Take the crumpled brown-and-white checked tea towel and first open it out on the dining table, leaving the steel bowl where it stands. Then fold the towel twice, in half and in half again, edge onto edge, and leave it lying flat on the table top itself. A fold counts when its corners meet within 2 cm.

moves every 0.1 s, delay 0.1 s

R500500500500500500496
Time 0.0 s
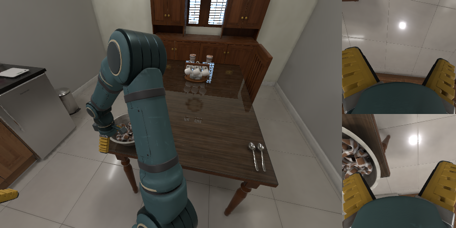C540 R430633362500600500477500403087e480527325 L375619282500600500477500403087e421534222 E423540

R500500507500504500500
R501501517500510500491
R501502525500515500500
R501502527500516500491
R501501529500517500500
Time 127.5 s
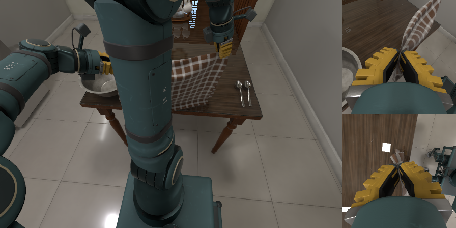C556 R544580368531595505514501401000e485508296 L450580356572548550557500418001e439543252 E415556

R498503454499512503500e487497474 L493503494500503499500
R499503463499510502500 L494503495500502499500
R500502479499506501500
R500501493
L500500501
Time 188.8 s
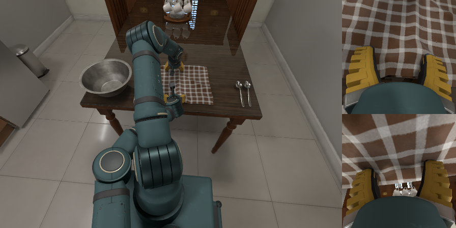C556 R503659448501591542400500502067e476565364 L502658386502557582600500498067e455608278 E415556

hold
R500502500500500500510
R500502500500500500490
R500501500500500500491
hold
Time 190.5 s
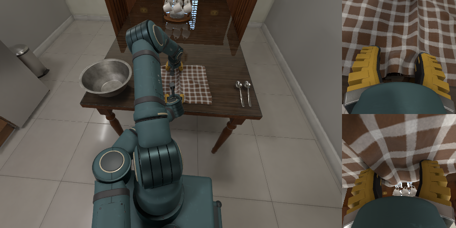C556 R503658448501590543400500502057e476565364 L502657386502557582600500498051e455608278 E415556

R500505501500500500490 L500504500500500500490
R500505500500500500490 L500504500500500500490
R500505500499500500490 L500504500499500500490
L500504501499500500490
R499505501500500500490 L500504501499500500490
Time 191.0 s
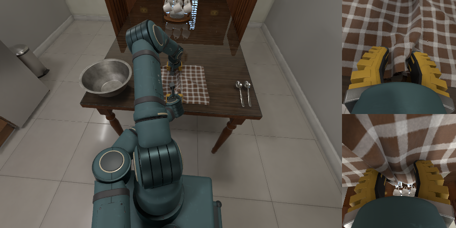C556 R503658448501591542400500503044e476565365 L502657386502557582600500498031e455608278 E415556

R499505500500500500490 L500504500500500500490
R500505500500500500490 L500504500500500500490
R500505500499500500490 L500504500499500500490
R500505500499500500490 L500504501499500500490
R499505500500499500490 L500504501499500500494
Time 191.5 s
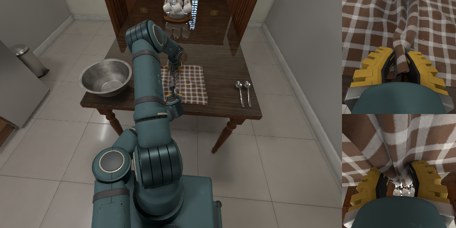C556 R503658448501591542400500503033e476565364 L502657386502557582600500498013e455608278 E415556

R499505500500499500490 L500504500500500500495
R500505501499500500490 L500504500
R500505501499500500490
R500505500500500500491
R500505500500500500493
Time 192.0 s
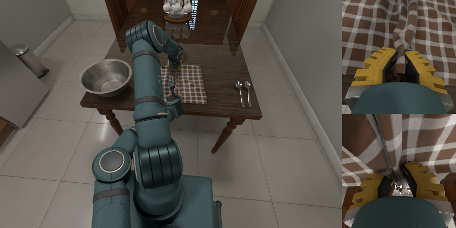C556 R503658448501591542400500502012e477565364 L502657386502557582600500498007e455608278 E415556

R500505500500500500494
hold
hold
hold
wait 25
R500501501 L500501501500500500500
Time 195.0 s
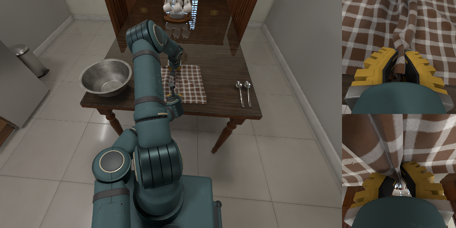C556 R503658448501590543400500502006e477564364 L502657386502557582600500498007e455608278 E415556

hold
hold
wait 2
L500501500
R500500500 L500500500
hold
